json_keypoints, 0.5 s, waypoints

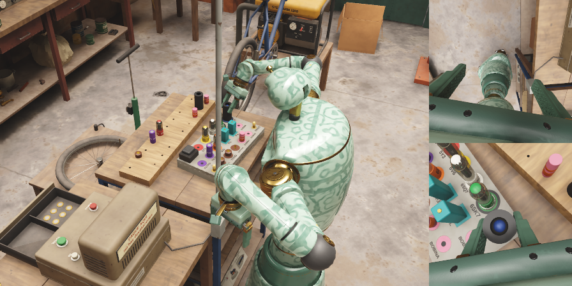R 430 -432 115, 33 45 -83, 80 -60 -1, 43. L 152 452 334, 0 -1 -100, 90 -43 0, 110. Base. Camera -83 1302 1390, 24 -73 -64, -95 -31 0
{"right": {"points": [390.2, -486.2, 214.7, 404.8, -413.5, 115.3, 455.0, -451.4, 114.8]}, "left": {"points": [151.7, 452.7, 453.9, 210.5, 423.7, 334.2, 93.4, 480.2, 333.6]}, "base": [0.0, 0.0, 0.000]}

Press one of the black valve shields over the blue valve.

{"right": {"points": [392.0, -484.0, 202.9, 410.5, -414.2, 103.5, 452.8, -446.2, 103.1]}, "left": {"points": [151.9, 452.5, 454.0, 210.7, 423.5, 334.3, 93.6, 479.9, 333.7]}}
